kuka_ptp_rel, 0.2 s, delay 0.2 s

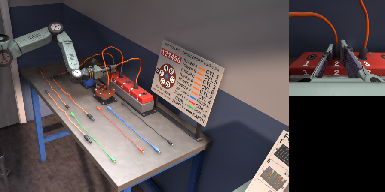R joints -11 107 114 112 -13 -100 61, 823 -258 129, 99 10 1, 10 -99 0, 18. Torso joints 602. Base. Camera 75 -1790 909, 47 73 -50, 86 -51 7

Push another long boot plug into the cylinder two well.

PTP_REL {A1 0.25, A2 -0.36, A3 0.27, A4 -0.23, A5 0.22, A6 -0.09, A7 -0.11}
GRIP(0.5)
